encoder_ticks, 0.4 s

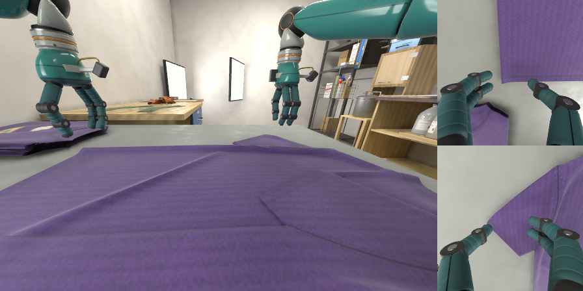R joints 102 47 -55 64 80 -101 -143, 638 -190 76, -2 0 -100, -100 -1 2, 60, tips 0 -39 145, 12 38 146, -12 38 146. L joints 81 74 -40 99 -93 102 -137, 521 313 76, -1 0 -100, -100 -1 1, 59, tips 0 39 145, 12 -38 146, -12 -37 147. Torso joints 384. Base. Head 0 20. Camera 189 0 149, 94 0 -34, 0 -100 0
3209,2582,1428,2774,2953,897,417,60,0,-39,145,12,38,146,-12,38,146,2968,2891,1592,3179,988,3209,490,59,0,39,145,12,-38,146,-12,-37,147,384,0,0,2048,2047,2275

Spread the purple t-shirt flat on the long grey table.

3260,2495,1404,2595,2920,927,336,60,0,-39,145,12,37,147,-12,38,147,3002,2867,1555,3117,974,3197,458,60,0,39,145,12,-38,147,-12,-38,147,385,0,0,2048,2048,2275
